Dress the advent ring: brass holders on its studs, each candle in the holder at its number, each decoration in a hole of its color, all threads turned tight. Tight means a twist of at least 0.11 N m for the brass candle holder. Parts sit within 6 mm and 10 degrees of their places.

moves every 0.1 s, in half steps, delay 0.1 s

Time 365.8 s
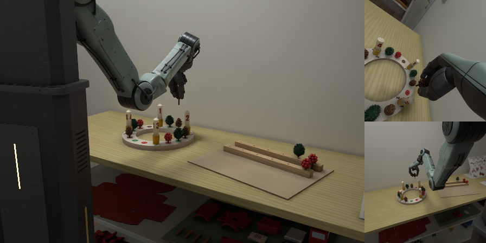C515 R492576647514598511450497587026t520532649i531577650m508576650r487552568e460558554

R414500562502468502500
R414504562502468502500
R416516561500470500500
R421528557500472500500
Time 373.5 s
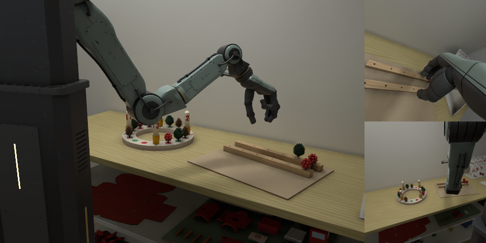C515 R576583564507599485596497528044t519525649i531588651m508587650r487548580e475563527

R572502435500536498500
R572510433498538498500
R572518433498538498500
R572532435498534498500
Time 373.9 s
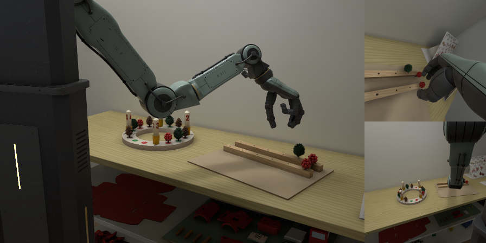C515 R594585548502599483600497496044t519525649i531588651m508587650r487548580e485556526

R567548441498530498500
R551562454500524498500
R533568471500516498500
R515562486498508498500
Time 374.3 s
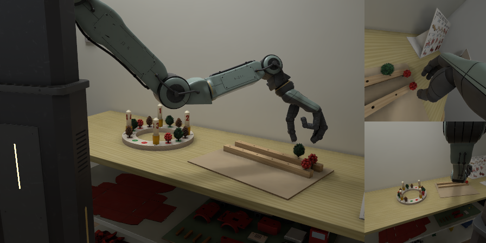C515 R604596538499599483598497478044t519525649i531588651m508587650r487548580e493549525

R504546499
R500526502
R498508502500500500500
hold
